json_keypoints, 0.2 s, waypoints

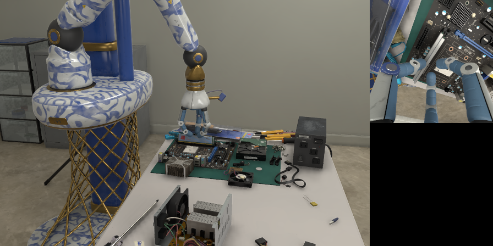R 48 422 49, 0 0 -100, 100 -6 0, 21, tips 0 -19 144, 16 9 144, -16 9 144. Camera 1198 653 497, -92 -21 -33, -22 98 -1
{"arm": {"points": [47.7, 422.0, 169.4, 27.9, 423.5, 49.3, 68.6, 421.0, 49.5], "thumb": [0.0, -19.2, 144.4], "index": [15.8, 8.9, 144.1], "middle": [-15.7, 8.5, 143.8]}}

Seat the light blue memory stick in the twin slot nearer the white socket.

{"arm": {"points": [46.6, 423.5, 174.0, 25.5, 425.0, 53.9, 68.8, 422.3, 54.1], "thumb": [0.0, -20.4, 146.8], "index": [17.0, 9.8, 146.9], "middle": [-17.5, 9.9, 146.7]}}
